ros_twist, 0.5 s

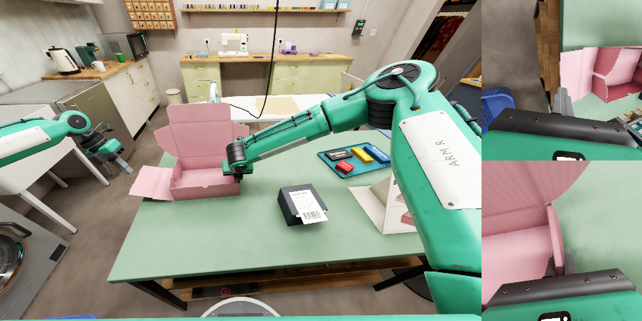R 610 11 22, 46 4 -89, 9 -100 0, 9. L 565 417 95, -1 -37 -93, -10 -92 37, 0. Base. Head -1 41. Camera 136 0 522, 75 -1 -66, -1 -100 0

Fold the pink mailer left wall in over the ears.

right_twist: {linear: {x: 0.000, y: 0.000, z: 0.000}, angular: {x: 0.00, y: 0.00, z: 0.00}}
right_gripper: {position: 0.000}
left_twist: {linear: {x: -0.001, y: 0.013, z: -0.034}, angular: {x: -0.08, y: 0.06, z: 0.32}}
left_gripper: {position: 0.000}
cmd_vel: {linear: {x: 0.000, y: 0.000}, angular: {z: 0.000}}
head: {pan: 0.00, tilt: 0.00}
